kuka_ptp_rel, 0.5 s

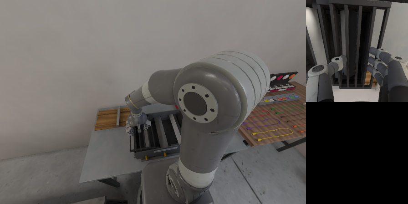R joints -13 5 14 132 -12 49 -76, 389 176 150, 1 3 -100, 0 100 3, 61, tips 0 -41 174, 30 42 178, 0 42 178, -30 43 178. Torso joints 741. Base. Camera 19 143 788, 68 -12 -72, -18 -98 0

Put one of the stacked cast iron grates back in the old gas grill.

PTP_REL {A1 0.13, A2 -1.34, A3 0.05, A4 -0.55, A5 -0.21, A6 2.18, A7 -0.96}
GRIP(45.4)
